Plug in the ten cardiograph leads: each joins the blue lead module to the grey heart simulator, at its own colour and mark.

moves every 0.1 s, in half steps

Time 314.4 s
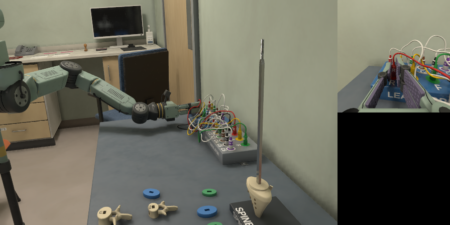C518 R521599576596503528528499404011e387557587

R502504500497500505500
hold
hold
hold
hold
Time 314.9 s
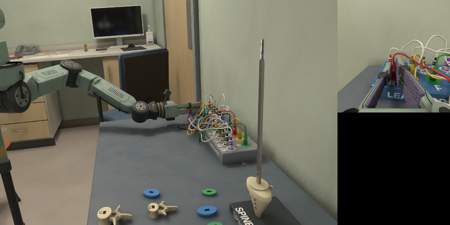C518 R521599577596505529529498404011e387556587

R500502498499500504500
R500498498
hold
R500498498
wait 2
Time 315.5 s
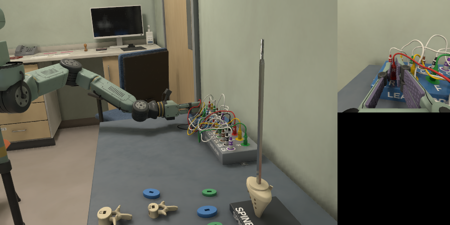C518 R522599577596507529529499404011e387555587

hold
R500500498500502500510
R500500498500502500508
hold
hold
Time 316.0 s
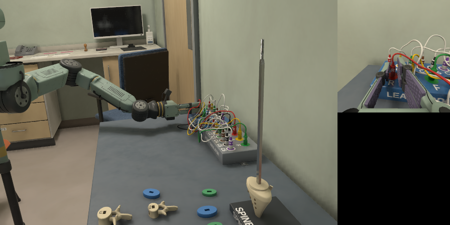C518 R522599576596506528528499404019e387555587

R498500500
R485498497
R470494492
R459486490
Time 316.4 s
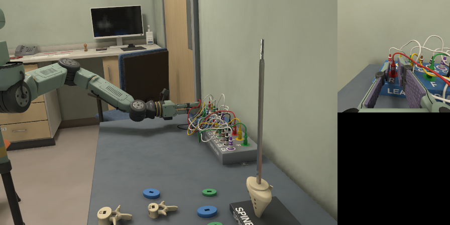C518 R518598575596507528528499404019e384554588

R455476487
R448462484
R439450482500500500511
R431444481
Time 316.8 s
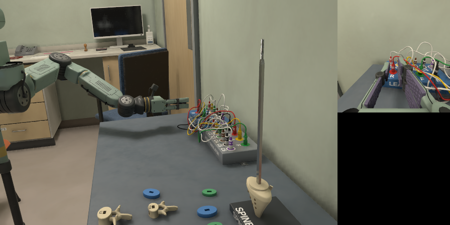C518 R506590572596507528528498404019e374546589

R428440478500500500522e436440496
R433444479e439444492
R437450480500500498517e441446489
R448462486e455462487
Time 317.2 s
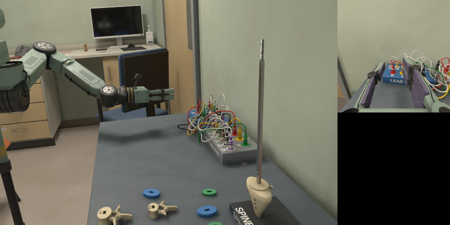C518 R491578567596507528528498404048e361534587

R463470489e458486494
R481484496e473502499
Re490506502
hold
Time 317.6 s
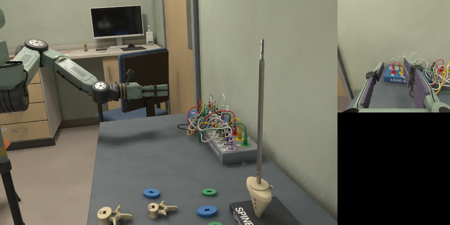C518 R486574566596506528528498404049e355532587

hold
hold
hold
hold
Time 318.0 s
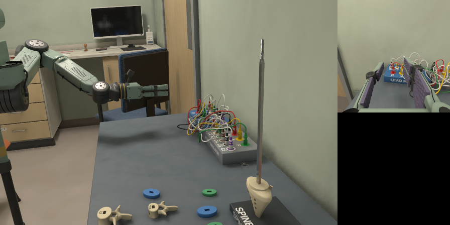C518 R486575566596506528528498404049e355532587

hold
hold
hold
hold
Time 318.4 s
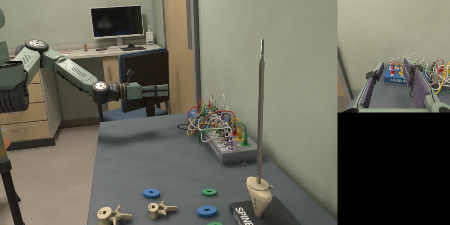C518 R486575566596506528528498404049e355532587

done
